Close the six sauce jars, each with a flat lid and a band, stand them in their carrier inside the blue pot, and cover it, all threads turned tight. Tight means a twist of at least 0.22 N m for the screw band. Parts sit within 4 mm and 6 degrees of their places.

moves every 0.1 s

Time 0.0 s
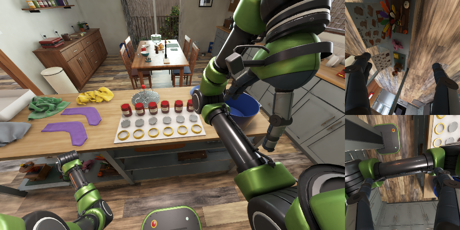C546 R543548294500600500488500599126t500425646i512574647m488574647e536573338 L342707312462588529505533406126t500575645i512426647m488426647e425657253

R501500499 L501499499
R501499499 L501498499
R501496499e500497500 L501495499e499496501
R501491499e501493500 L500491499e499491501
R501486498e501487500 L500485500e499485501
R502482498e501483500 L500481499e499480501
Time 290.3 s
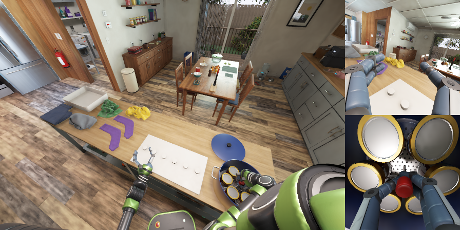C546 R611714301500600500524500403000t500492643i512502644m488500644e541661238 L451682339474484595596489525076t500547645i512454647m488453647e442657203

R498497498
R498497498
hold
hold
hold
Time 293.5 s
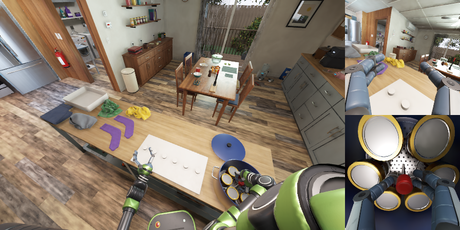C546 R611714301501600500527500404039t500473645i512530646m488528646e542661239 L452682340474483595596489525076t500547645i512454647m488453647e443657204

R500485499
R500478499
R500471500
R501459506
R503453516500501500500
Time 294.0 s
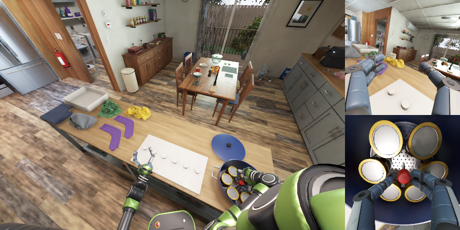C546 R611704302501600500527500404037t500472645i512527647m488527647e543661240 L452682340474483595596489525076t500547645i512454647m488453647e443657204

R508462538500504500500
R513477559500506500500
R516491575500508501500
R517496582500508500500
R517499583501508500500
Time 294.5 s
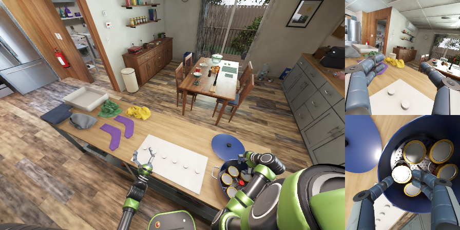C546 R616695324500600499519499402037t500472645i512527647m488527647e558662250 L452682340474483595596489525076t500547645i512454647m488453647e443657204

R517502582501508500500
R517512579501509500500
R516523576501509500500
R515536572501509499500
R515544568501508499500
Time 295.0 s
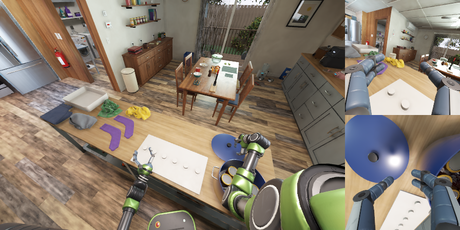C546 R622699354500600499509499400037t500472645i512527647m488527647e573657271 L452682340474484595596489525076t500547645i512454647m488453647e443657204

R514548562501508499500
R513546556501508499500
R510539545501506499500
R508529534502505499500
R504519519
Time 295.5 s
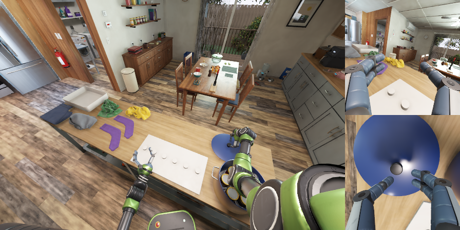C546 R627718379500600499498499400037t500472645i512527647m488527647e582647290 L452682339474484595596489525076t500547645i512454647m488453647e443657203

R502511508
R500506501
hold
hold
R500500499500500500500
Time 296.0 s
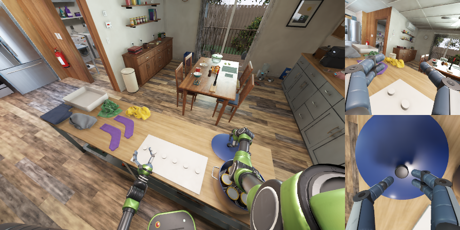C546 R628722382501600500496501400037t500472645i512527647m488527647e583645292 L452682339474483595596489525076t500547645i512454647m488453647e443657203

hold
hold
hold
hold
R499509500t500496501i500504500m500504500
R499520501
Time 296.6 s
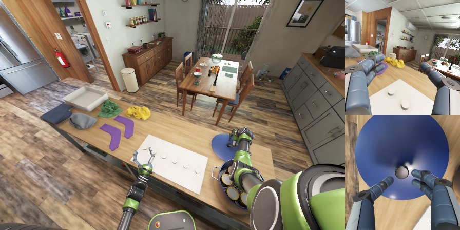C546 R628722382500600500496500400037t500472645i512527647m488527647e583645293 L452682339474483595596489525076t500547645i512454647m488453647e443657203

R499527502t500496500
R500527501
R499519500
hold
R499502499500501500500
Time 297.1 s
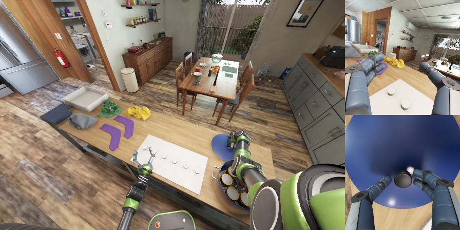C546 R628732383500600500496500400046t500468645i512531647m488531647e586641297 L452682339474484595596489525076t500547645i512454647m488453647e443657203

hold
hold
hold
Rt500508500i500491500m500492500
Rt500512500i500488500m500488500
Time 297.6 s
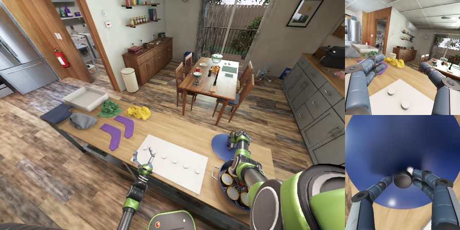C546 R628732383500600500495500400039t500471645i512527647m488528647e586640298 L452682339474483595596489525076t500547645i512454647m488453647e443657203

Rt500512500i500488500m500488500
Rt500511500m500489500
Rt500509497i500492497m500493498
Rt500519491i500484493m500485494
Rt500527486i500477490m500479490
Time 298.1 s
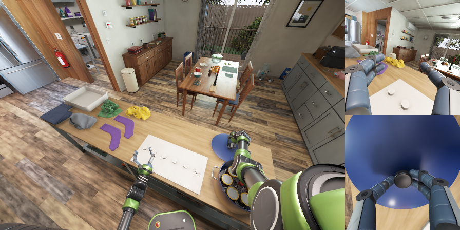C546 R628732383500600500495500400029t500476646i512523647m488522647e586640298 L452682339474483595596489525076t500547645i512454647m488453647e443657203

Ri500478491
R499492499t500528487i500476491m500478491
R499483499t500527488m500478492
R499467499
R499450499
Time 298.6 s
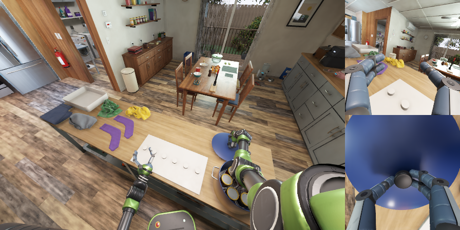C546 R628729383500600500496500400027t500478645i512523647m488522646e584642295 L452682339474484595596489525076t500547645i512454647m488453647e443657203

R499435498
R499422499
R499416497
R499413495
R496422482
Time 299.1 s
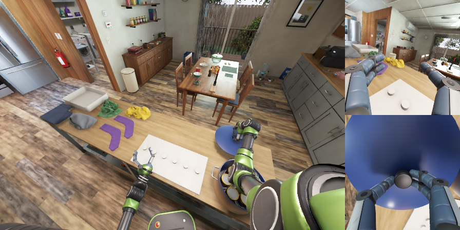C546 R628696382500600500495500400027t500478645i512523647m488522646e582647290 L452682339474483595596489525076t500547645i512454647m488453647e443657203

R492438461
R487459439
R484477425
R482489418
R482496416
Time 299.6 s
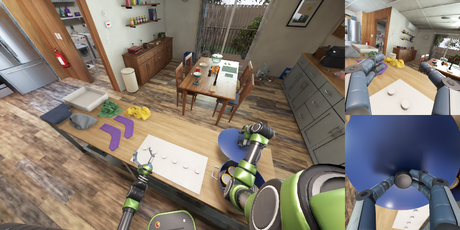C546 R623683357500600501495501400027t500478645i512523647m488522646e575655275 L452682339474483595596489525076t500547645i512454647m488453647e443657203

R482498416
R482499417
R482499417
R482499416
R483499418
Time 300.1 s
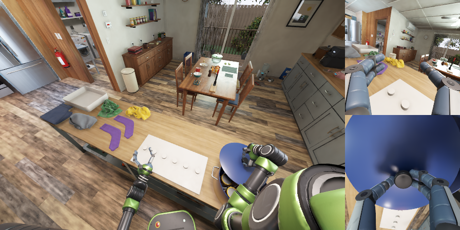C546 R616683323500600501495501400027t500478645i512523647m488522646e560662252 L452682339474483595596489525076t500547645i512454647m488453647e443657204

R483501423
R486504436
R489509452
R493510470
R496509485
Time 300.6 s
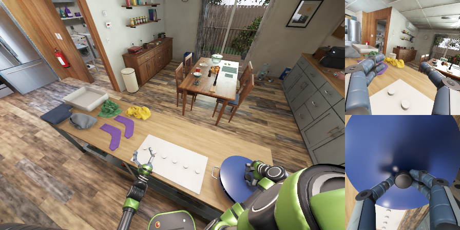C546 R612685303500600500495500400027t500478645i512523647m488522646e545661240 L452682340474483595596489525076t500547645i512454647m488453647e443657204

R499505494
R500503498
hold
hold
hold
hold
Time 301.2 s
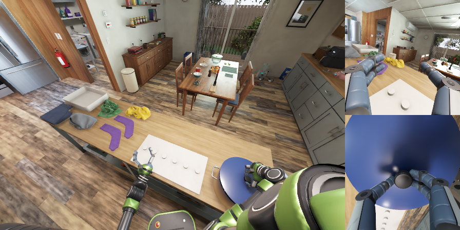C546 R612687301500600500495500400027t500478645i512523647m488522646e543661239 L452682340474483595596489525076t500547645i512454647m488453647e443657204

R499501499499499500500
R499504499498499500500
R499506499
R499507499
R499507499
